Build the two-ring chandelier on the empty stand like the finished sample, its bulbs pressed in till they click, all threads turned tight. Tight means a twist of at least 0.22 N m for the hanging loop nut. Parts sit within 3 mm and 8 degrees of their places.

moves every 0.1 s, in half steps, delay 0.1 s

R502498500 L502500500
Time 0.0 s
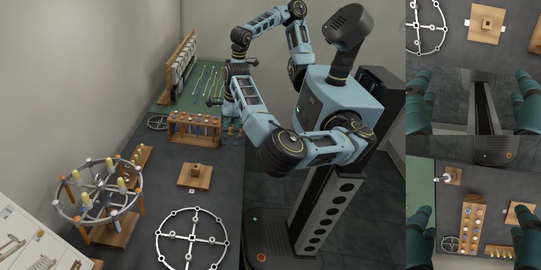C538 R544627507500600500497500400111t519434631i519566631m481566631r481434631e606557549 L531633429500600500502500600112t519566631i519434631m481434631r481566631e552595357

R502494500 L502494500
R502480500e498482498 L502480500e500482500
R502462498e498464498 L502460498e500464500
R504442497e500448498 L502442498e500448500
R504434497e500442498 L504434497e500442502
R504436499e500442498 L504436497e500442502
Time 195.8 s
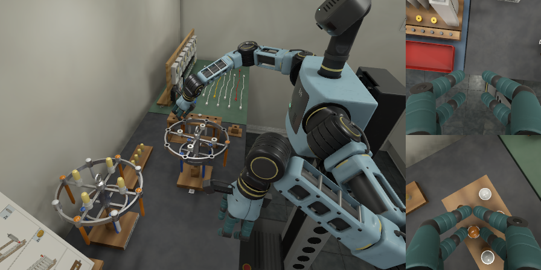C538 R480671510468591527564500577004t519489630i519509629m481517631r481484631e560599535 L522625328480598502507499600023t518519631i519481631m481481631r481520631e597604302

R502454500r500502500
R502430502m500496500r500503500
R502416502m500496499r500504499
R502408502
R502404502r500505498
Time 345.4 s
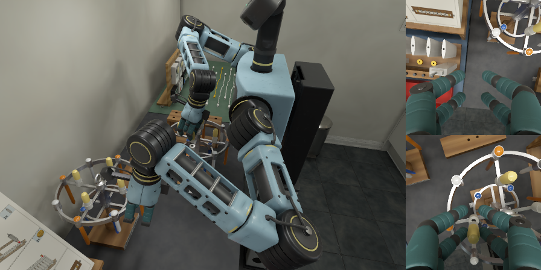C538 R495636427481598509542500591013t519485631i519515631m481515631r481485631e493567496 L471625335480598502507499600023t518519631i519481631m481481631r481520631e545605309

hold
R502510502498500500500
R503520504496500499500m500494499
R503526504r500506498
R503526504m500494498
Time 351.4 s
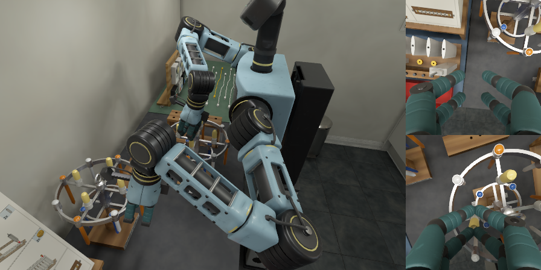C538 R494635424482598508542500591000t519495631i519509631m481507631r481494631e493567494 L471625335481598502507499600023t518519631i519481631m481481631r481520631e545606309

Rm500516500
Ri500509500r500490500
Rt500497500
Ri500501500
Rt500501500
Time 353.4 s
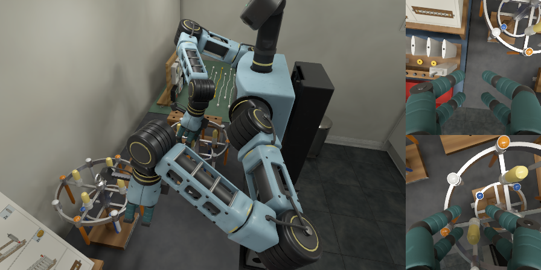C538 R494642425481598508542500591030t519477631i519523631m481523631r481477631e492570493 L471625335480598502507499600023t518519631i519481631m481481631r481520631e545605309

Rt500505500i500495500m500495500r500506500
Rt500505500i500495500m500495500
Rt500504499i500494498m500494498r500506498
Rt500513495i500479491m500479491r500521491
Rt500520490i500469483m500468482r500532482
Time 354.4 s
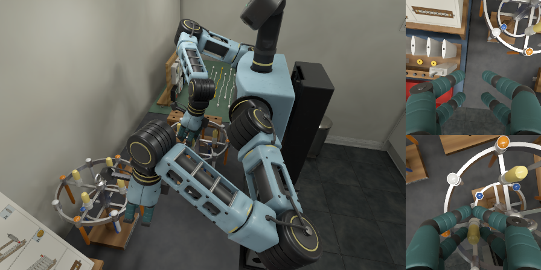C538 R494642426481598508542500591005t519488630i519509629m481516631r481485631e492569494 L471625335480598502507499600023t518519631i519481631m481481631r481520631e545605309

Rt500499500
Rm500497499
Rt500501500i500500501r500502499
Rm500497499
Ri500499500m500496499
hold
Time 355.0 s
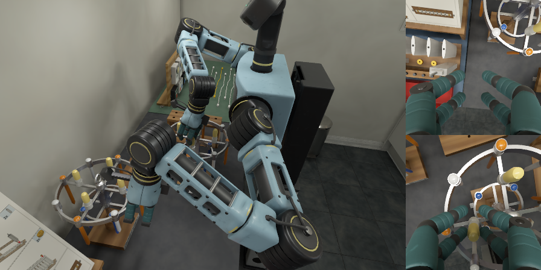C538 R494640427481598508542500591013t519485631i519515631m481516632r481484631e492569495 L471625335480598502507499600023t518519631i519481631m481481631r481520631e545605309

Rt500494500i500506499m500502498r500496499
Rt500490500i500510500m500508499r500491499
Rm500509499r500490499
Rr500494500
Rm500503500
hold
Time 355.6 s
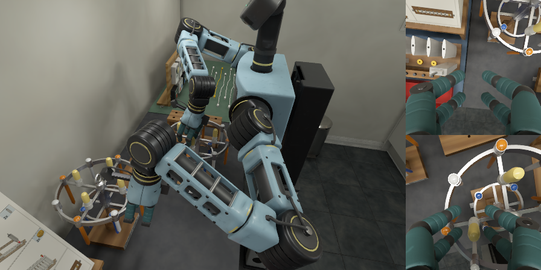C538 R494640426481598508542500591032t519476631i519524631m481524631r481475631e492569495 L471625335480598502507499600023t518519631i519481631m481481631r481520631e545605309

R502494502 L503498506t500496500i500504500m500504500r500496500
R502474502r500501500 L501498526500498500500e493478497
R502452510 L497498553500498498500t500496500r500496500e477464494
R493446542 L496500590499496496500t500496500i500504500m500504500r500496500e454458490
R482452580500498500500 L493498621499494494500t500496500m500504500r500496500
R470466617500496500500 L492500641501492494500t500496500i500504500r500496500
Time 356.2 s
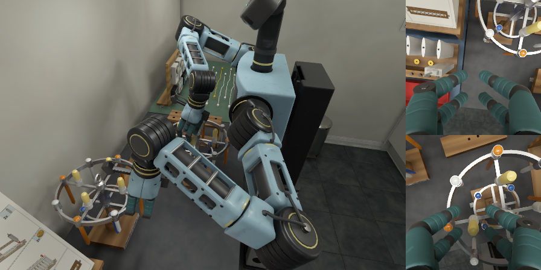C538 R494635428481598508542500591032t519475631i519524631m481524631r481475631e493566498 L471625341481598502506499600014t518515631i519485631m481485631r481515631e543601308

R465478638 L494498649501492494500t500496500i500504500m500504500r500496500
R463488649502494500500e554510647 L500498652501492492500t500496500m500504500r500496500
R466492652 L508498651501492492500t500496500i500504500r500496500
R464492653502494500500 L518498649501492492500t500496500i500504500m500504500r500496500
R466492652502494500500 L530500647501492494500t500496500m500504500r500496500e368438560
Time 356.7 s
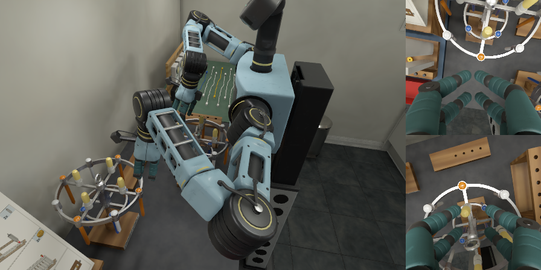C538 R487630452481598507539501592032t519475631i519524631m481524631r481476631e501568524 L469625369486599500500500600002t518508631i519490631m481490631r481510631e520591309

R466492654 L540500647501492494500i500504500m500504500r500496500e374438569
R471492655502494500500 L550500644501492494500i500504500m500504500e381434586
R485492657 L558500642503492491500t500491496i500513494m500513494r500487494
R499492657502494500500 L563504639503492491500t500495498i500506497m500506497r500494497
R521492655 L566508635503492491500i500505498m500504498r500495498
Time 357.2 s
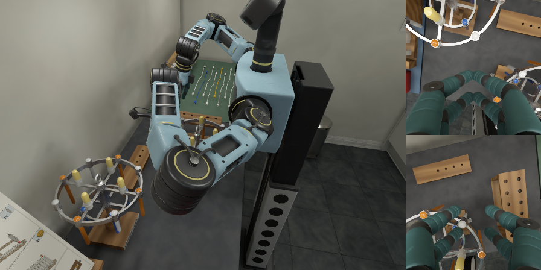C538 R480629482481598506536501593032t519475631i519524631m481524631r481476631e521575549 L476625397491600499495501600000t518505631i519493631m481494631r481506631e495579323

R539492652502494500500 L572514632503492491500m500504498
R556492646502494500500 L577520629503492491500t500497499i500505498
R568492642502494500500 L581524626503492493500i500505498m500504498r500496498e438466645
R573492639 L582528622503494493500
R577492637502496500500 L581528614503494493500
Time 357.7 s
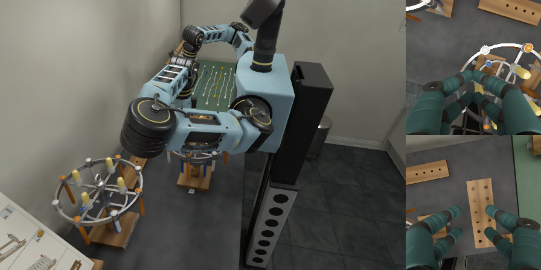C538 R487627511481598505532501595032t519475631i519524631m481524631r481476631e551586561 L489628423496600499490501599000t518505631i519492631m481494631r481506631e478570349

R577492637502496500500e640570475 L572526595503494493500
R577492635502494500500 L556520573i500504498
R574492629502494498500 L536514544502496498500
R570492620 L518506523
R558494597502496498500
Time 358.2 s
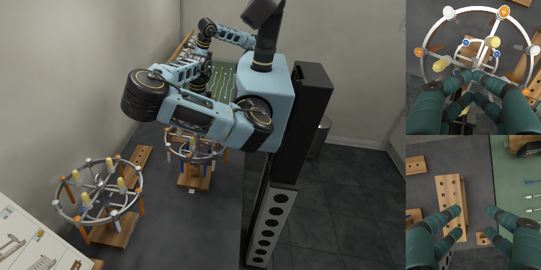C538 R500626538480598505529501596032t519475631i519524631m481524631r481476631e579599557 L502633441499600499486501599000t518505631i519492631m481493631r481506631e473568372

R543494574 Lt500498498
R528496544e526502485
R514498522e517498493
Lm500503498
R502500500502500500500
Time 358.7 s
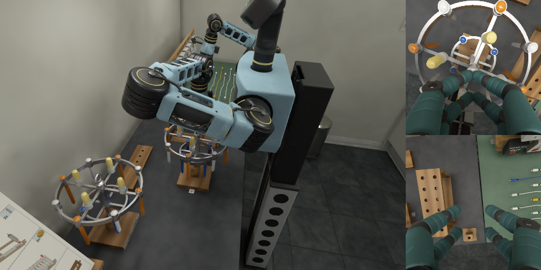C538 R508625552480598504527501596032t519475631i519524631m481524631r481476631e588603552 L503633443500600500486500599000t518505630i519493631m481493631r481506631e473568373

R502498498
Lr500497498
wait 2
R501498496 L501500496
R501496494 L501500494i500503498
hold
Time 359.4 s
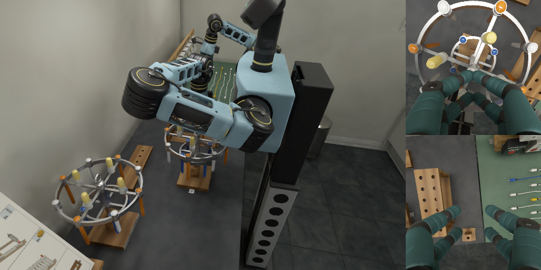C538 R509625553481598505527500596032t519475631i519524631m481524631r481476631e589602552 L503633443500600500486500599000t518505630i519493631m481493630r481506630e473568373

hold
hold
hold
L502520498
L504538497502500500500
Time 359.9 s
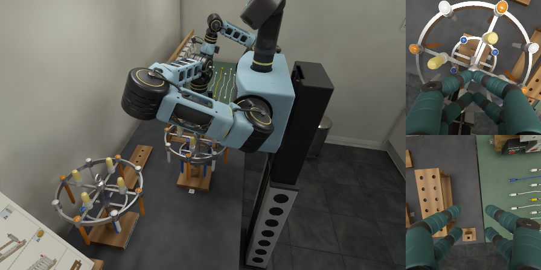C538 R508625552481598505527500596032t519475631i519524631m481524631r481476631e589602552 L502633442500600500486500599000t518505630i519492630m481493630r481506630e473568373

L504552497
L504550497
L501536496
hold
hold
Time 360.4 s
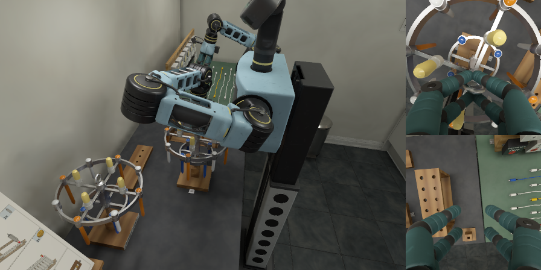C538 R508625552481598505527500596032t519475631i519524631m481524631r481476631e588602552 L503642442500600500486500599000t518505630i519492630m481493630r481506630e471571374

hold
hold
L502500498500488500500
L502500498500476500500
L504500497500464500500
L504498497498460500500
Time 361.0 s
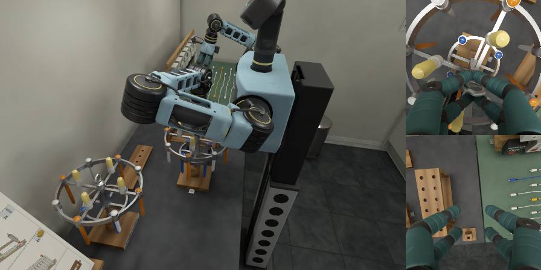C538 R508625552481598505527500596032t519475631i519524631m481524631r481476631e589602552 L502642442500600500481500598000t518505630i519492630m481493630r481506630e471571374

L504498497498466500500
L502498498500474500500
L502500498500480500500
L502500498500482500500t500498500
L502500498500482500500e503490504
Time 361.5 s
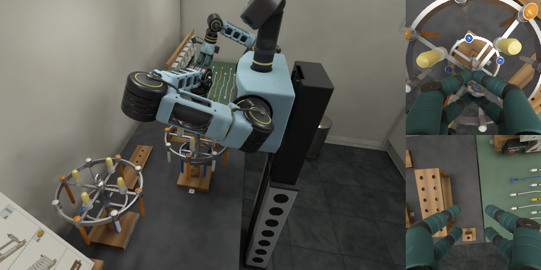C538 R508625552481598505527500596032t519475631i519524631m481524631r481476631e589602552 L503642442500600500460500592000t518505630i519492630m481493630r481506630e472570374

L502500498500484500500t500498499
hold
hold
hold
hold
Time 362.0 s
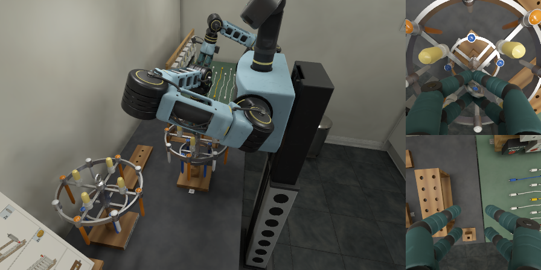C538 R508625552481598505527500596032t519475631i519524631m481524631r481476631e589602552 L503642442500600499452501588000t518505630i519493630m481493630r481506630e472569375

L502500498500496500500
L502500498500492500500
Lt500499499
Li500502499
hold
hold
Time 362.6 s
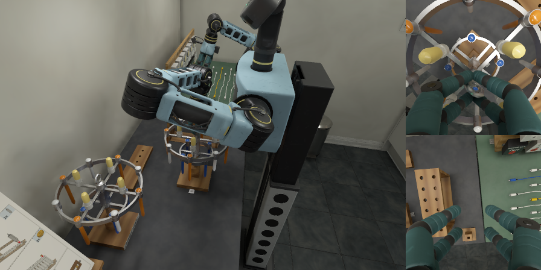C538 R508625552481598505527500596032t519475631i519524631m481524631r481476631e589602552 L503642442500600499449501586000t518506630i519493630m481493630r481506630e472569375

L502500498500502502500
L502500498500506502500
L502500498500512500500m500503499
L502498498500516500500t500498500
L502498498502522500500i500503499
L502496498502526500500
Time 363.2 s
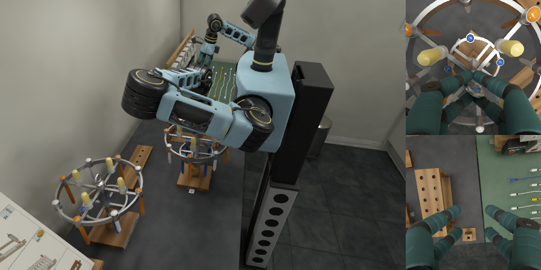C538 R508625552481598505527500596032t519475631i519524631m481524631r481476631e589602552 L503642442500600499453501589000t518506630i519492630m481493630r481506630e472569375

L504482497500522500500
L502464498
L502450498t500498499
L502448498
L502462498
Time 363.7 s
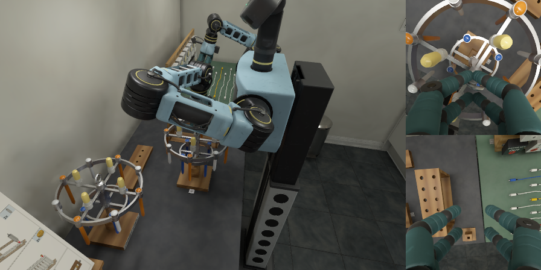C538 R508625552481598505527500596032t519475631i519524631m481524631r481476631e589602552 L503638442500600499465500594000t518506631i519492630m481493630r481506630e472568374

L502478498
hold
hold
hold
hold
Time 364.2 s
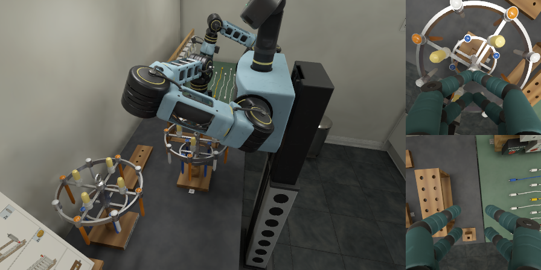C538 R508625552481598505527500596032t519475631i519524631m481524631r481476631e589602552 L503633442500600499465501594000t518505630i519492630m481493630r481506630e473567373

L503484483t500501500i500501500m500501500r500500499
L505466469t500511501i500490501m500490501r500511501
L505444448t500522501i500479501m500479501r500522501
L505434436t500524500i500477500m500476500r500524501
L505436436t500516500i500484500m500483500r500517500
L505446446r500508500
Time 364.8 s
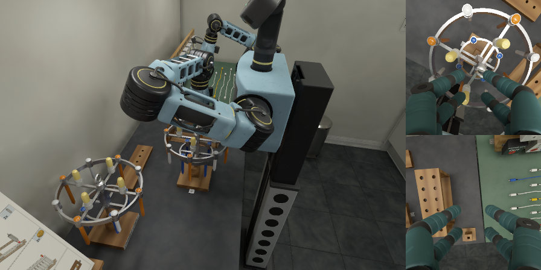C538 R508625552481598505527500596032t519475631i519524631m481524631r481476631e589602552 L503626436500600500465500594033t518525632i519476631m481477632r481523631e475565366

L504464465t500501500m500497500
Li500499500
hold
L501498496500500500500i500501500m500501500r500499500
hold
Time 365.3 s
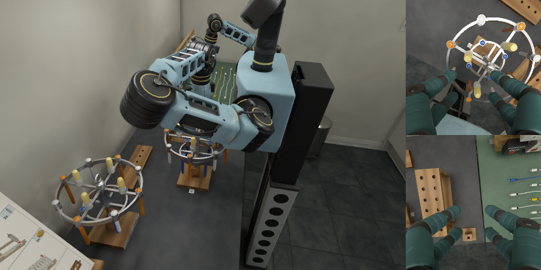C538 R508625552481598505527500596032t519475631i519524631m481524631r481476631e589602552 L503619430500600499465500594046t518531631i519469631m481469631r481531631e477563358

hold
hold
hold
hold
hold
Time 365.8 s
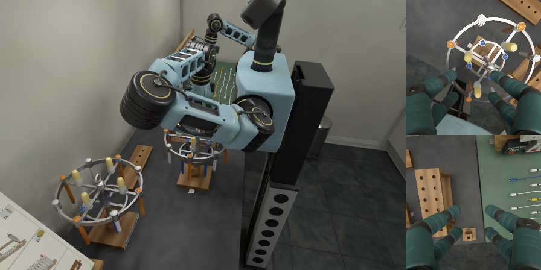C538 R508625552481598505527500596032t519475631i519524631m481524631r481476631e589602552 L503619430500600500465500594046t518531631i519469631m481469631r481530631e477563358

hold
hold
hold
hold
hold
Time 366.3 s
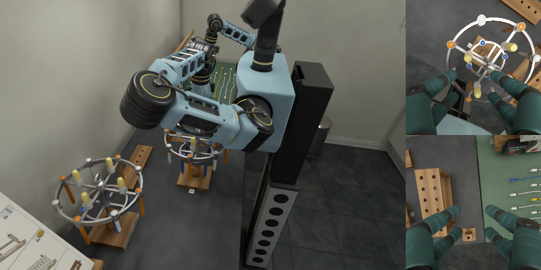C538 R508625552481598505527500596032t519475631i519524631m481524631r481476631e589602552 L503619430500600500465500594046t518531631i519469631m481469631r481530631e477563358

done
